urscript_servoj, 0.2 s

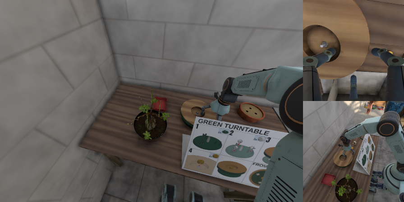R joints 4 24 96 0 50 109, 492 -34 82, -1 -1 -100, -38 -92 1, 99, tips 0 -58 147, 50 29 147, -50 29 147. Torso joints 198. Base. Camera 52 231 644, 64 17 -75, 26 -96 0
servoj([0.0619, 0.4237, 1.6687, -0.0022, 0.8752, 1.9030])
rq_move(77)
set_thumb([0.000, -0.058, 0.147])
set_index([0.050, 0.029, 0.147])
set_middle([-0.050, 0.029, 0.147])
set_torso([0.198])
set_base([0.000, 0.000, 0.0000])

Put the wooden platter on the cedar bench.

servoj([0.0620, 0.4310, 1.6732, -0.0020, 0.8627, 1.9027])
rq_move(76)
set_index([0.050, 0.030, 0.146])
